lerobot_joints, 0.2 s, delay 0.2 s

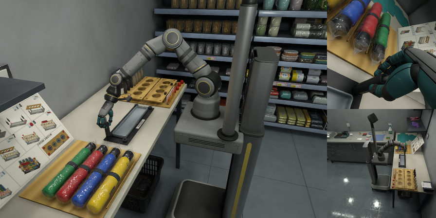R joints 13 38 38 100 19 26 -74, 486 237 937, 4 1 -100, 30 95 2, 16, tips 13 24 104, 18 51 104, 2 53 105. Torso joints 580. Base. Camera -43 964 1524, 28 -82 -51, -95 -31 -2
{"j1.pos": 12.7, "j2.pos": 38.4, "j3.pos": 38.4, "j4.pos": 100.0, "j5.pos": 19.1, "j6.pos": 26.1, "j7.pos": -74.4, "grip.pos": 19, "thumb_x.pos": 12.6, "thumb_y.pos": 24.1, "thumb_z.pos": 104.0, "index_x.pos": 18.3, "index_y.pos": 51.2, "index_z.pos": 104.0, "middle_x.pos": 2.5, "middle_y.pos": 53.2, "middle_z.pos": 104.9, "t1.pos": 580.2, "forward.pos": 0.0, "left.pos": 0.0, "turn_left.pos": 0.0}

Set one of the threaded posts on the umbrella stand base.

{"j1.pos": 12.7, "j2.pos": 37.5, "j3.pos": 38.3, "j4.pos": 102.2, "j5.pos": 20.3, "j6.pos": 22.2, "j7.pos": -72.6, "grip.pos": 29, "thumb_x.pos": 13.3, "thumb_y.pos": 19.8, "thumb_z.pos": 103.8, "index_x.pos": 18.5, "index_y.pos": 57.2, "index_z.pos": 104.6, "middle_x.pos": 2.5, "middle_y.pos": 59.0, "middle_z.pos": 104.9, "t1.pos": 579.9, "forward.pos": 0.0, "left.pos": 0.1, "turn_left.pos": 0.0}
